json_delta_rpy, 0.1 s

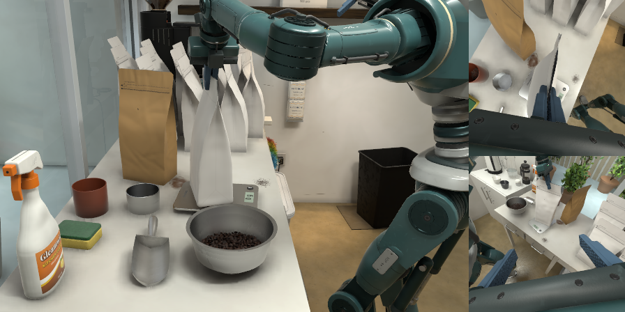R 328 -92 472, 20 80 -56, 95 -2 32, 110. L 440 391 324, 37 -23 -90, -53 -85 0, 3. Camera -311 1075 527, 65 -67 -36, -71 -70 2

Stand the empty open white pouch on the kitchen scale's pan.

{"left": {"grip": 0.39}}
